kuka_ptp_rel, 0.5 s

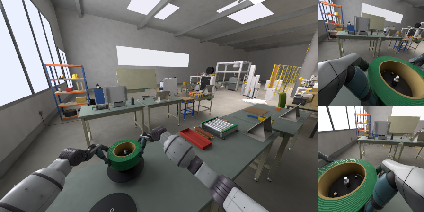R joints 53 30 -32 85 50 -63 36, 839 -140 163, 1 48 -88, 100 0 1, 88, tips 21 -15 151, 21 133 151, 9 54 93. L joints 55 31 -42 86 53 -51 49, 841 75 163, 5 -62 -78, -100 -6 -2, 119, tips 21 14 152, 30 -129 154, 6 -130 154. Torso joints 553. Base. Camera 137 -34 738, 89 -35 -30, -36 -93 0

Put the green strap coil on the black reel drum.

R: PTP_REL {A1 -2.71, A2 -0.91, A3 -0.44, A4 -3.01, A5 -0.67, A6 4.42, A7 -2.35}
R: GRIP(73.4)
R: SET_thumb({thumb_x -0.3, thumb_y -2.4, thumb_z 0.2})
L: PTP_REL {A1 -2.22, A2 -0.78, A3 -1.42, A4 -3.42, A5 -0.14, A6 4.75, A7 -2.18}
L: GRIP(107.0)
L: SET_index({index_x -0.1, index_y -1.0, index_z -1.2})
